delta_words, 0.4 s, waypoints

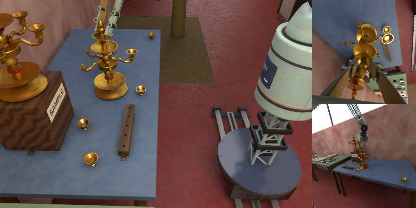R -225 451 989, -32 84 -44, 81 0 -59, 46. Base. Camera 784, 0 67 74, 100 0 0

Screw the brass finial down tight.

R left 5 up 5 near 6 tipaway 17 ccw 20 tipright 8 close 1 B500500500
